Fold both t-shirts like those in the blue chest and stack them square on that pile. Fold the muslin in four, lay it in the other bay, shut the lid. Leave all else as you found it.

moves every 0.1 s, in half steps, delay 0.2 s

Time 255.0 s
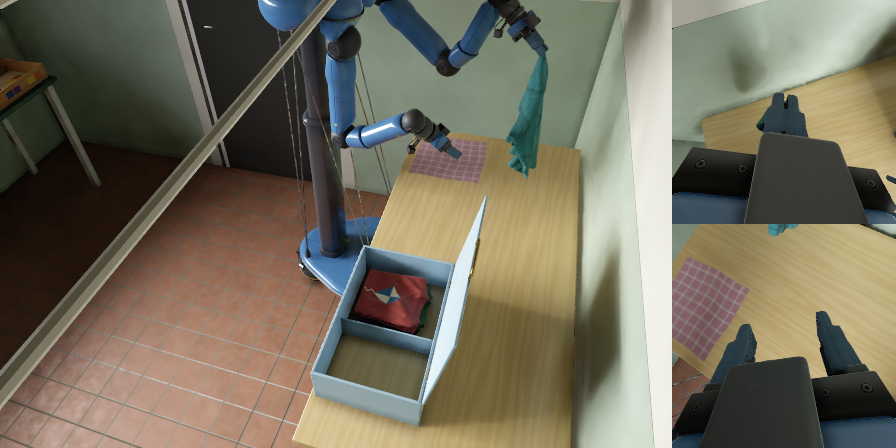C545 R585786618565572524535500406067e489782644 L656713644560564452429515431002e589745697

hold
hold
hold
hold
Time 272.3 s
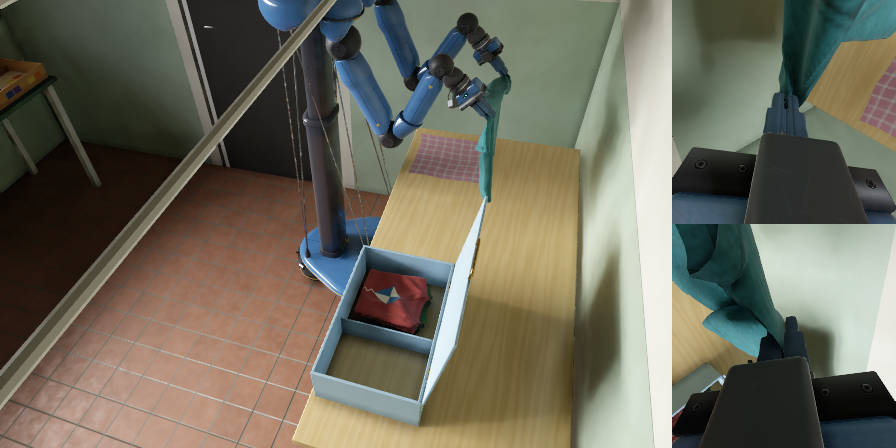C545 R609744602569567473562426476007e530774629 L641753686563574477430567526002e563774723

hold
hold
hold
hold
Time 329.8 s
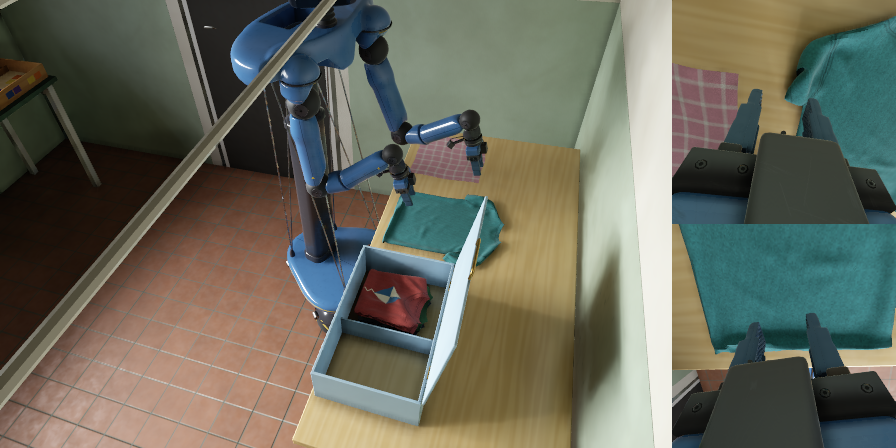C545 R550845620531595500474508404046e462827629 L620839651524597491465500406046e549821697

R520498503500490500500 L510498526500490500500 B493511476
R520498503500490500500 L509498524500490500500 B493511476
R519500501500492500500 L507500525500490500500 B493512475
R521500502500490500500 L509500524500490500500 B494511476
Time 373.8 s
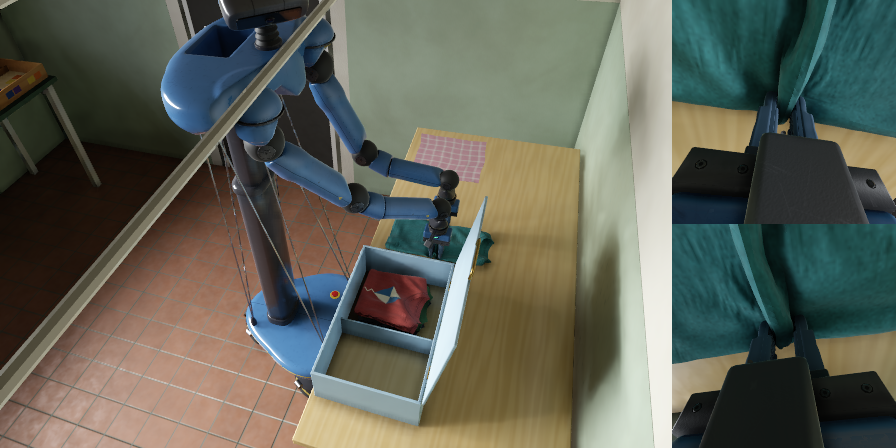C545 R568870570501600500594500466021e496781555 L581870607500600499406500534017e507795633

hold
R499506498498500501492 L498508501502500499492
hold
R498508499501500502500
hold
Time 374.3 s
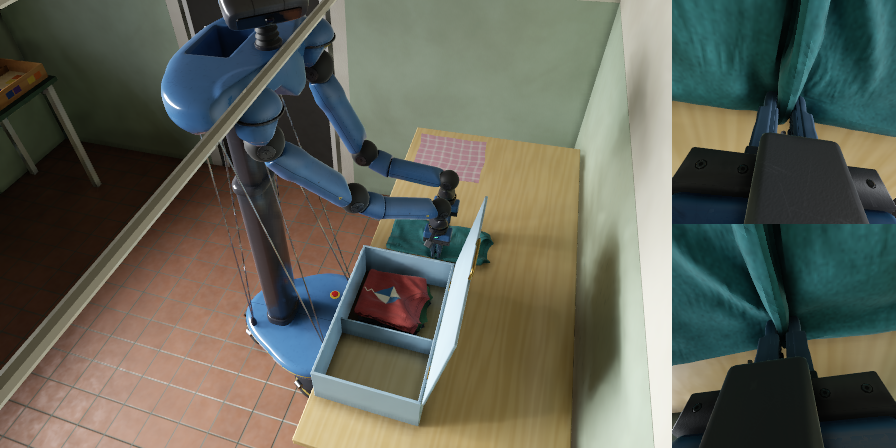C545 R568870570501600500594499466009e496781556 L581870607500600500406500534017e507795633

hold
R498508499501500502496
R498508499501500502495 L501508502501498502495
L501508502501498502495
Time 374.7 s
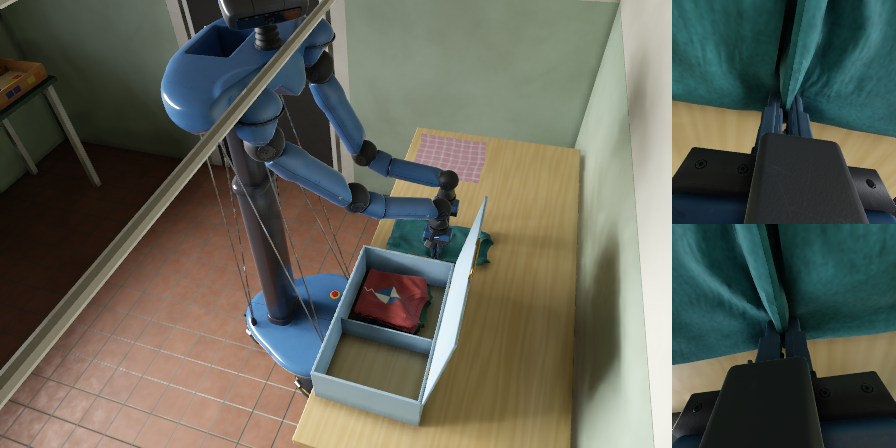C545 R568870570501600500594500466009e496780555 L581870607501600500406501534009e507795633

L500508500500500500500
hold
hold
hold
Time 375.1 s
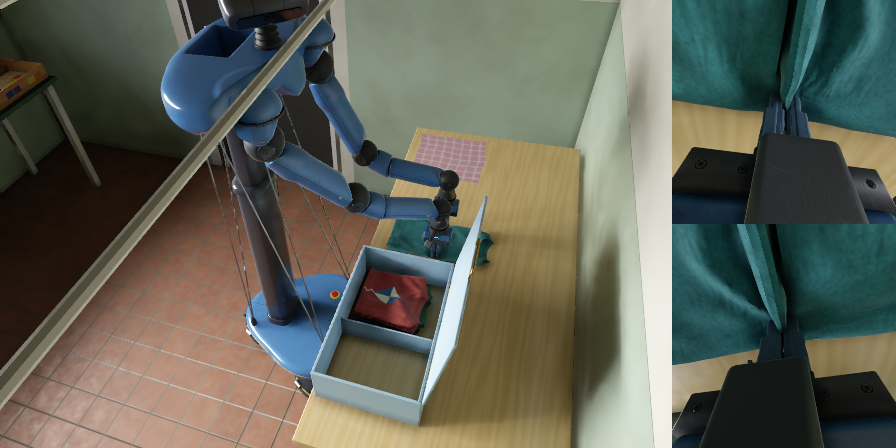C545 R568870570500600500594500466007e496780555 L581870607500600500406500534007e507795633

R498488501498500499500 L500488500499500498500
R498466501496500495500 L500466500499500496500
R498454501498500494500 L500452500498500494500
R496448499498500494500 L498448501498500492500
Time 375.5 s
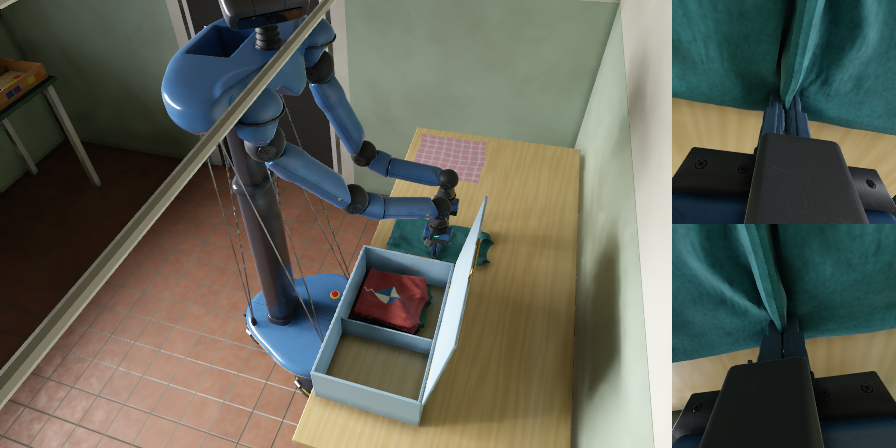C545 R568868570501600499594498467006e495782555 L581868607501600499406501534006e506796633

R496444499498500492500 L498446501498500492500
R496444501498500492500 L498446501498500492500
R498444501496500493500 L498444501498500492500
R500444500496500493500 L499444502498500492500
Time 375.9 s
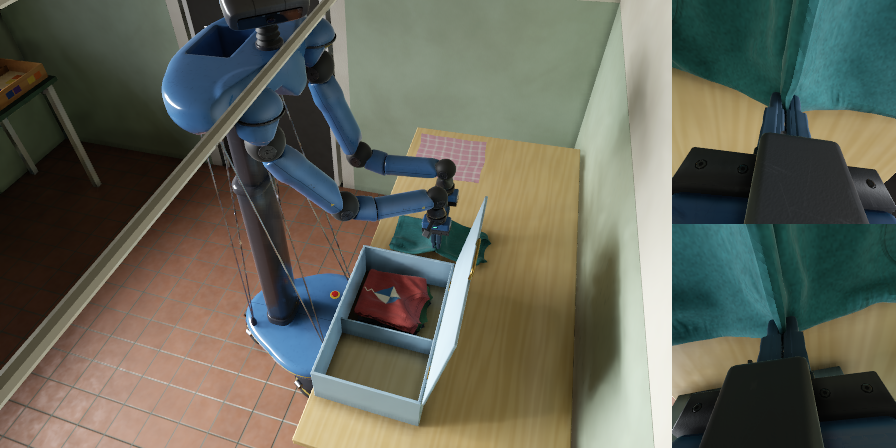C545 R568856570507600498594493467006e487788554 L581856607507600498406507534006e502798635

R500442500497500490500 L499442502495500491500
R498440501497500488500 L498438501495500489500
R496436501494500485500 L496436499496500487500
R494434502493500483500 L496434501495500485500
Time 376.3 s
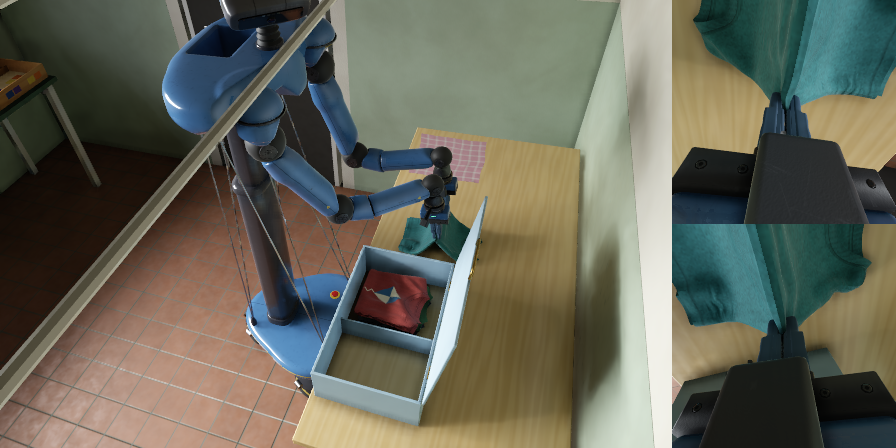C545 R568842570515599495593484467006e482791554 L581842607515599494407516533006e497799636

R494432502495500483500 L496432501495500483500
R494432500495500485500 L496432501493500483500
R496432499494500485500 L496432499493500483500
R496432501493500483500 L494430502495500483500
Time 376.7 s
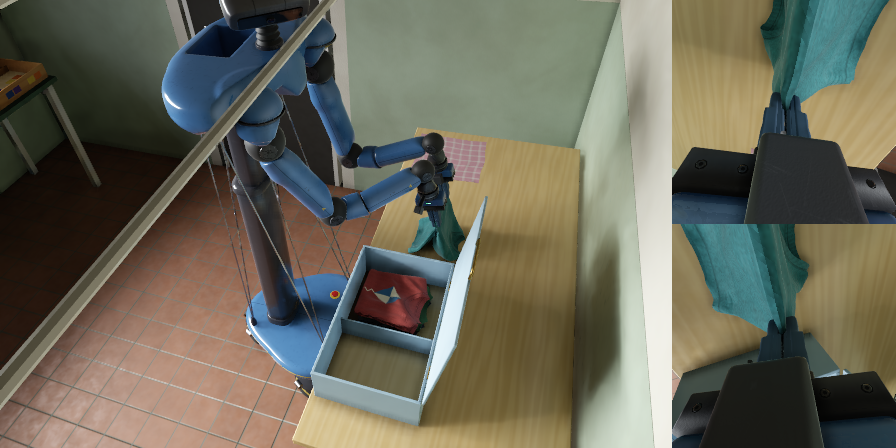C545 R566826571527596491590471468006e477793555 L580827607527596490410529532006e494801638

R494430502492500481500 L494430502495500483500
R494428500492500481500 L494430500493500483500
R495428497495500483500 L495430497493500483500
R494428493495500483500 L494428493494500481500
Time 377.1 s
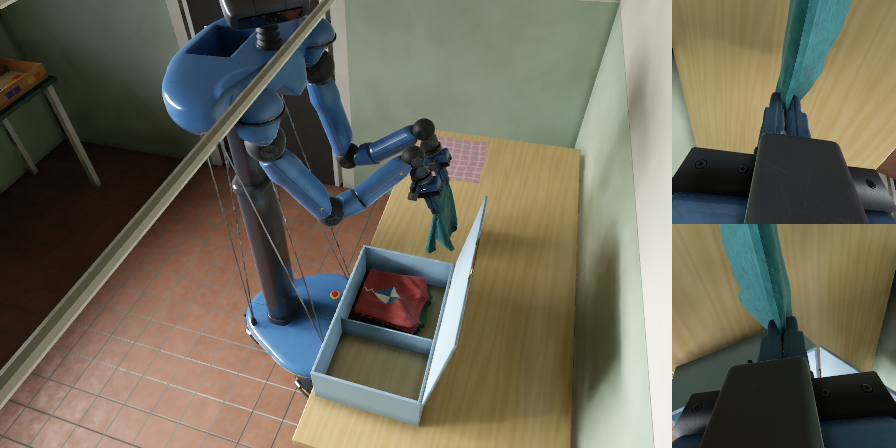C545 R565813571538591486586459470006e475794556 L579813608538591486414540531006e492801638

R492426486492500481500 L491424484494500481500
R486422475492502481500 L486422475492500481500
R483424463492502481500 L484424465492500481500
R482432459495500483500 L482432459495500483500
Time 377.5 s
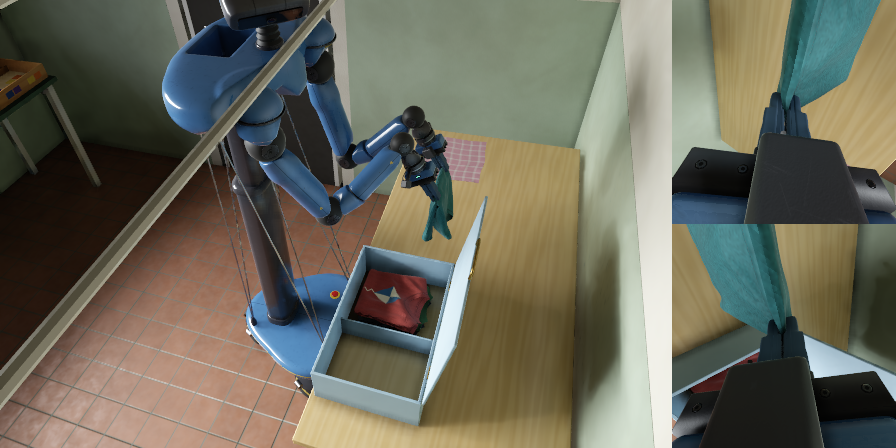C545 R564796568550585482580447472006e474795557 L577796605550584482421554528006e492801637

R488460472497500490500 L488458474497500490500
L497486490
hold
R501500504498500499500
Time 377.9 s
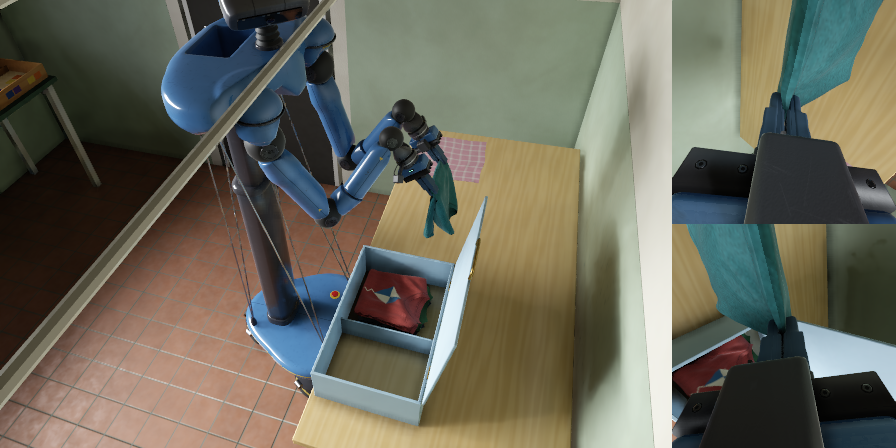C545 R560785562558579480574438473006e473795556 L573784599558579479426562526006e494800634

hold
L498500501499500498500
hold
hold
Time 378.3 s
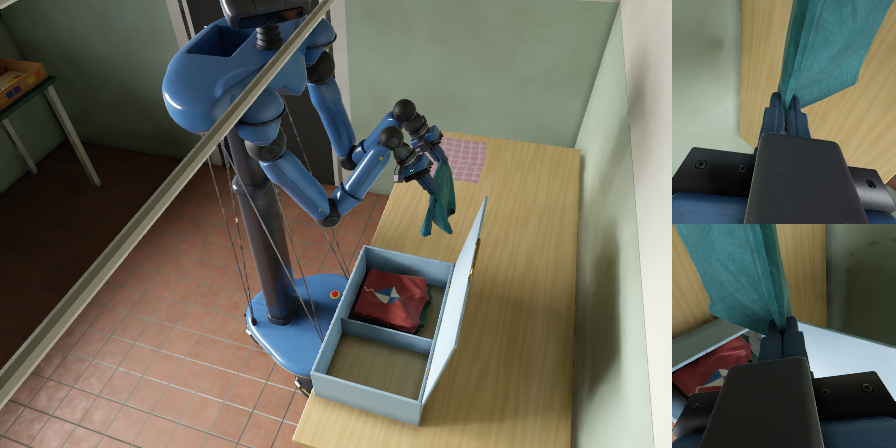C545 R561785562558578479574438474006e473795556 L574785599558579479426562526006e494800634

hold
hold
hold
hold
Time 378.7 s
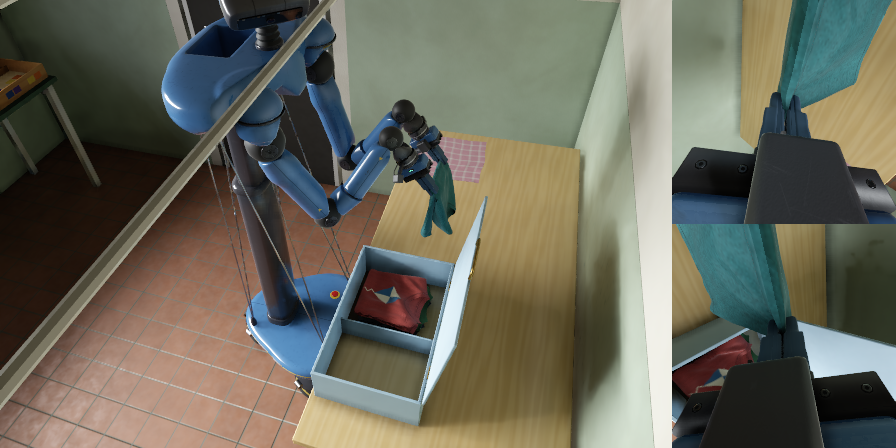C545 R561785562558578479574438474006e473795556 L574785599559578479426562526006e493800634

R491484478498500492500 L491484478498500492500
R483472455496500487500 L483472455496500487500
R477476444497500490500 L477476442497500490500
R476486438498502494500 L476484438498500494500
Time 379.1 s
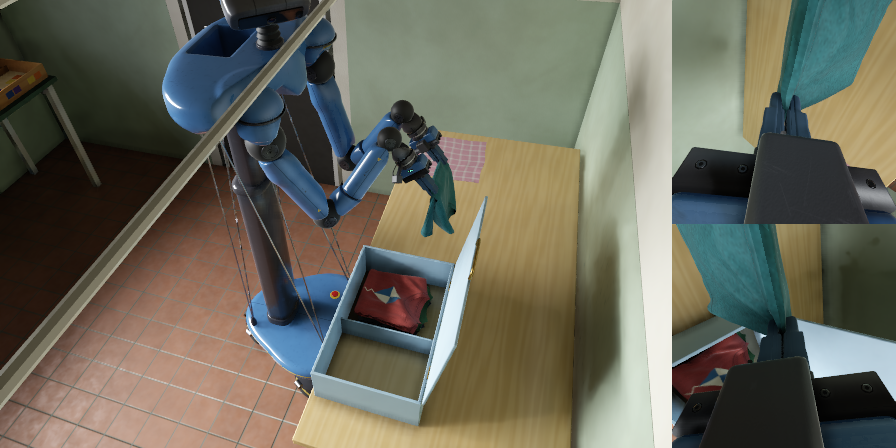C545 R560783559561576478572435475006e472796555 L573783596561576478428565526006e493800634

R474490433 L476490434
R473492429499500498500 L473492431498502499500
R472494427 L472494427498502499500
R470496427497500497500 L472496427499500498500
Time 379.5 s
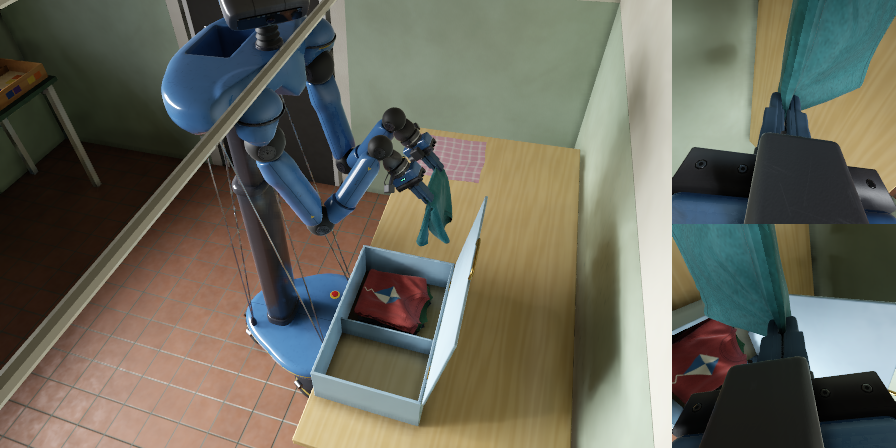C545 R554779545564573477569432475006e467798550 L567780582564573477431568525006e492800628

R470496427 L471496429499500496500
R473498429499502498500 L471496429
R473500431500502500500 L473498429
R475500428 L475500428501502502500
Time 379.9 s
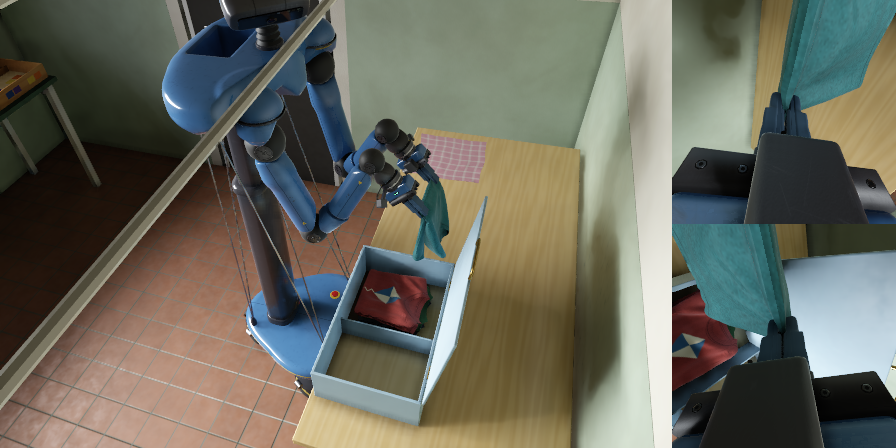C545 R547779529565572477568431476006e462800544 L561779566565572477432569525006e491798621

R477500428501500502500 L477502428
R477502428 L479500427
R477502430 L479500429501500502500
R480502433501502502500 L480502433
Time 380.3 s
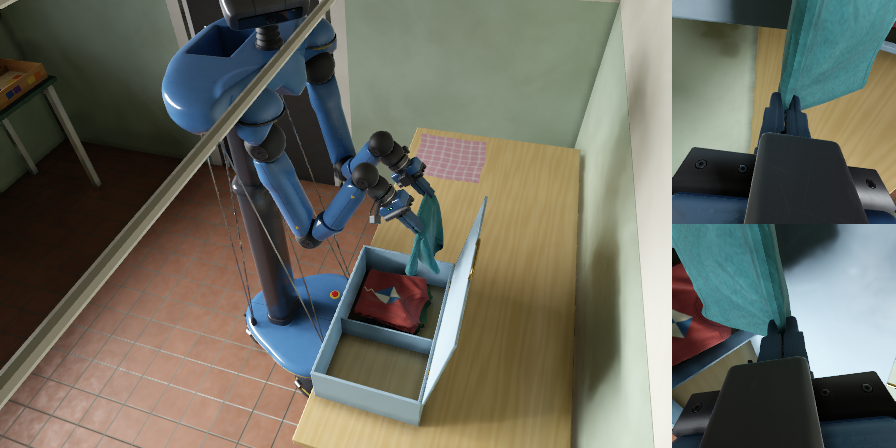C545 R542779513564573477569432475006e459801538 L555779549564573477432569525006e491795612

R484502438 L482502439
R486502446 L487502448499502502500
R491502455499500502500 L491504455
R495504462499500504500 L495506462501500504500
